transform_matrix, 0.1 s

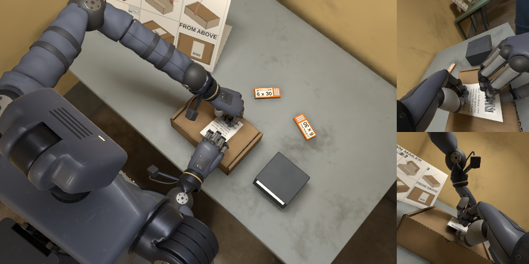R 384 -75 101, 67 18 -72, 74 -5 67, 15, tips 15 32 124, 21 62 126, 4 62 126, -13 62 122, -28 64 109. L 467 -87 86, -7 -10 -99, -38 92 -6, 0, tips 15 -43 121, 22 -52 125, 4 -46 123, -12 -49 121, -28 -53 109. Base. Camera 32 -281 1332, 27 19 -94, 58 -82 0
right matrix: -0.082 0.739 0.669 0.384 0.982 -0.055 0.180 -0.075 0.170 0.671 -0.721 0.101; gripper: 0.015; thumb: 0.015 0.032 0.124; index: 0.021 0.062 0.126; middle: 0.004 0.062 0.126; ring: -0.013 0.062 0.122; little: -0.028 0.064 0.109
left matrix: -0.921 -0.383 -0.069 0.467 -0.376 0.922 -0.095 -0.087 0.100 -0.062 -0.993 0.086; gripper: 0.000; thumb: 0.015 -0.043 0.121; index: 0.022 -0.052 0.125; middle: 0.004 -0.046 0.123; ring: -0.012 -0.049 0.121; little: -0.028 -0.053 0.109
base: 0.000 0.000 0.000

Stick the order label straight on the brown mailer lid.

right matrix: -0.081 0.740 0.667 0.383 0.982 -0.055 0.181 -0.075 0.170 0.670 -0.722 0.100
left matrix: -0.921 -0.382 -0.080 0.466 -0.376 0.923 -0.085 -0.085 0.106 -0.048 -0.993 0.076; thumb: 0.015 -0.042 0.121; index: 0.023 -0.053 0.126; middle: 0.003 -0.050 0.126; ring: -0.013 -0.052 0.122; little: -0.028 -0.054 0.109
